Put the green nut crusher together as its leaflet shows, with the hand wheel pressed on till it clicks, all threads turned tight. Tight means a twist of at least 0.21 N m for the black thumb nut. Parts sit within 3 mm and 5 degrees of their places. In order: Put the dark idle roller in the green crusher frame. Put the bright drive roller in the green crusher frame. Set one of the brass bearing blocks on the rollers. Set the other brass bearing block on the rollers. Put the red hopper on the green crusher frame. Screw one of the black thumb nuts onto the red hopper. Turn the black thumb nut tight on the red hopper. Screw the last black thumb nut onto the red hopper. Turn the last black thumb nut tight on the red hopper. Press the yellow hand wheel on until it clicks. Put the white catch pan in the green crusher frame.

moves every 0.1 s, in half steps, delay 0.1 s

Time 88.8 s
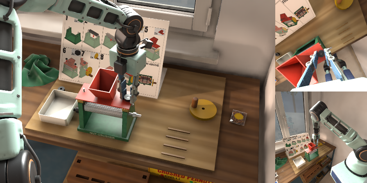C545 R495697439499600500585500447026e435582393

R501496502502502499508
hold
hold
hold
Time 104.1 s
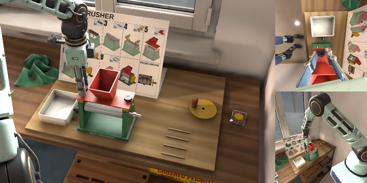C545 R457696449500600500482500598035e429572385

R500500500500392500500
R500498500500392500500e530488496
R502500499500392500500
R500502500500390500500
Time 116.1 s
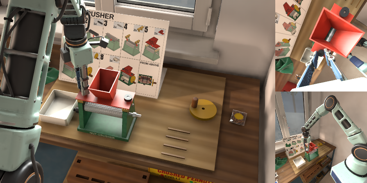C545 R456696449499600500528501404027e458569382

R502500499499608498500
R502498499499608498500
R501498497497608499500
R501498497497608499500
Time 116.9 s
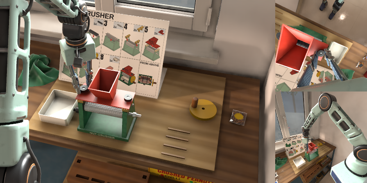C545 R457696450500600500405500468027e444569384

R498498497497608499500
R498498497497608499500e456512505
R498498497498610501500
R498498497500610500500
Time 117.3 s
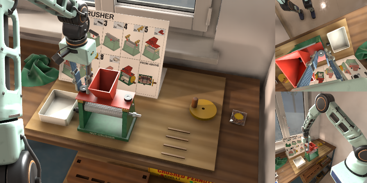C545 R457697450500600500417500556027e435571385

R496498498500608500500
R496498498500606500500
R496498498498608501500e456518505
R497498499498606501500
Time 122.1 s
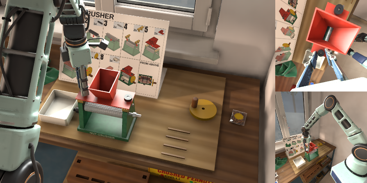C545 R457696449500600500554500416034e463570382

R500500500500440500500
R500500500500480500500
R500500500
R500500500500500500483
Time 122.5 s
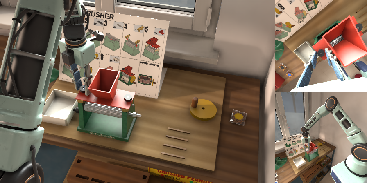C545 R457696449500600500581500441034e465570382

hold
hold
hold
hold
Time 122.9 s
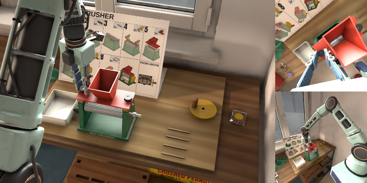C545 R457696449500600500581500441025e465570382

hold
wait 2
R500500500500546500500
R500500500500592500500
R500500500500608500500
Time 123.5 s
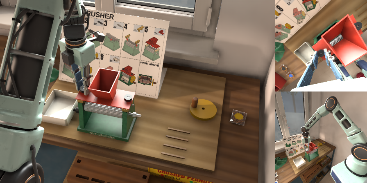C545 R457697449500600500572500431025e463570382

R500500500500608500500
R502498499500608500500
R502498499500610500500e457496502
R501498497499608498500
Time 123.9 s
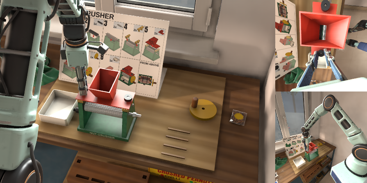C545 R456697449499600500498500400025e456569383

R501498497499608498500
R501498497499608498500
R501498497499608498500
R501498497499608498500
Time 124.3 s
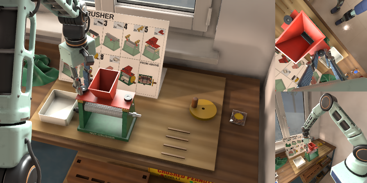C545 R457697450500600500426500433025e448569383

R501498497497606499500
R498498497498608501500
R498498497500610500500
R498498497500610500500e455508503
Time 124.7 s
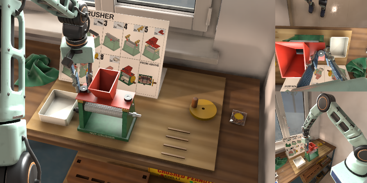C545 R457697450500600500402500519025e439570384

R498498497498608501500
R498498497498606501500
R496498498498608501500
R496498498500608500500
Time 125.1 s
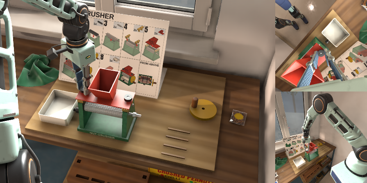C545 R457697449500600500447499585025e430572385

R496498498500608500500
R497498499498610501500
R496498500498608501500e458522504
R496498500498606501500
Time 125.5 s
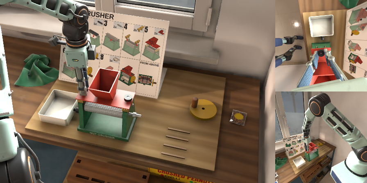C545 R457697449500600500526500597025e423576386

R496498500498608501500
R496498500498608501500
R497498502498606501500
R497496502498588501500
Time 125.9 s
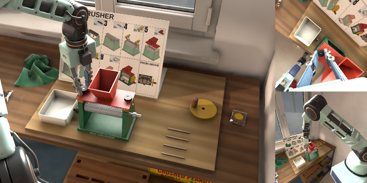C545 R457697449500600500583500555025e417579386

R497496502500574500500e476520503
R497496502500558500500
R497496502500546500500
R498496504500534500500
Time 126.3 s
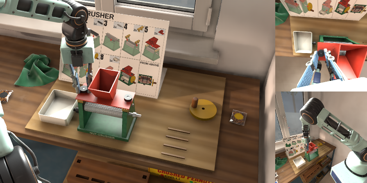C545 R457697449500600500600500502025e412583387

R498496504500526500500
R498496504500516500500
hold
hold
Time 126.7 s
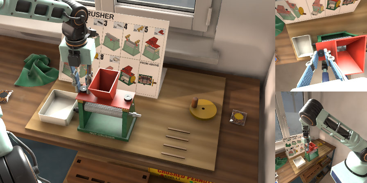C545 R457697449500600500599500483025e411585387

R500500500500500500500
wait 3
R500500500500500500510
R500500500500500500509
hold
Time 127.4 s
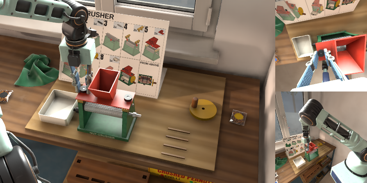C545 R457697449500600500598500483027e411585387

hold
hold
hold
R497472502507490500500
R496442505516476500500
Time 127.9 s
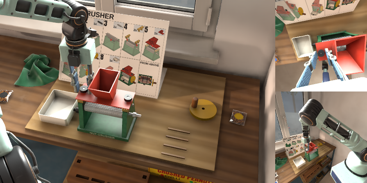C545 R457697449500600500598500483034e411585387

R498424508530452499500
R503426512541430494500
R511428514546422491500
R521430515545422489500
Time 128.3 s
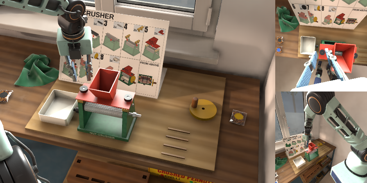C545 R456683451498598520599498517034e415568375

R535442516541424487500e595440453
R544456516537428485500e589464470
R550468514536432483500e582482489
R559476514534430479500
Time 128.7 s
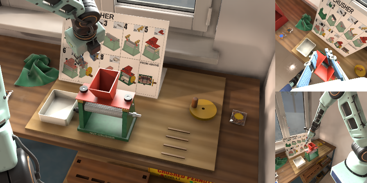C545 R463670454488588546574477563034e435553364

R567488511532428476500
R573498510532424472500
R581506510533418466500
R584512508529416462500
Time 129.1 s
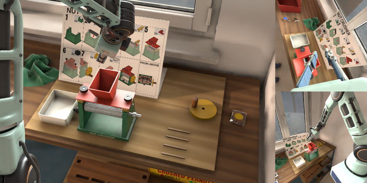C545 R477667457474578557526449582034e451555368

R582518505524420458500e556548548
R584522504518420452500
R584526504513420448500
R585530503507422445500
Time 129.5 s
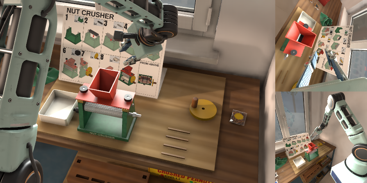C545 R496670458464578551459438567034e464565378

R585532503500426442540
R584532504494428439540
R584534504490428436540e489542537
R581534503485430437540e478540537
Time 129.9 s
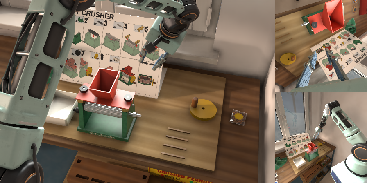C545 R515677458476592532409467527043e470575385

R581536503483432436540e469538535
R581536503480434435540
R578536502477436434532
R576536503474436436500
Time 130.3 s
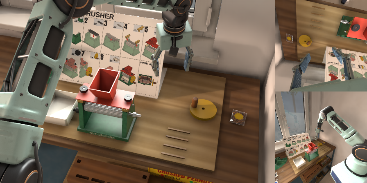C545 R533685458509598515404513476098e465585393

R575538504472432438500
R573540505473432439500
R569542503471430440500
R567546502471428443500
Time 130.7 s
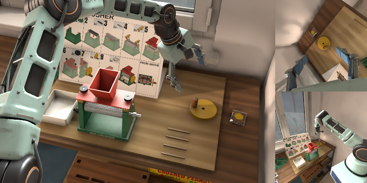C545 R549694459546588510442539428115e458594399

R559552502471426447500
R549560501471422452500
R534564503473420458500
R515572502474418464500e528550509
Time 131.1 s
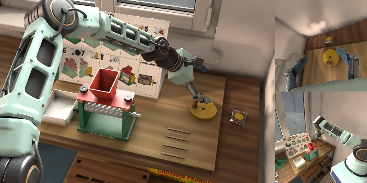C545 R563706460568569525506529405115e456605404

R498578501475418470500e538550505
R487564498480432479500e536540502
R483546499486450488500
R488524500492472495500
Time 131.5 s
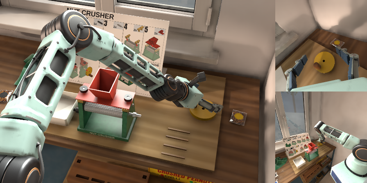C545 R564721460560561551562504421115e463615405

hold
hold
hold
hold
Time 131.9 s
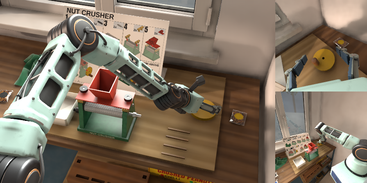C545 R563724460555562556571500430115e465617405

R503522501
R504544500501500502500
R503550501
R500540500
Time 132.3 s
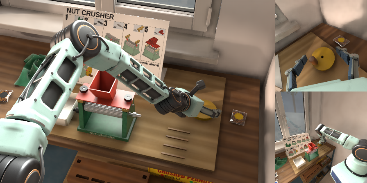C545 R564730460555562556571501429115e466621405

R498522501
hold
hold
R500500500500498500471
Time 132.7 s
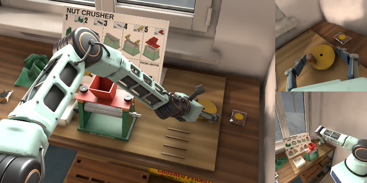C545 R563734460555562556571501429115e467626405

hold
R500500500500500500500
hold
hold
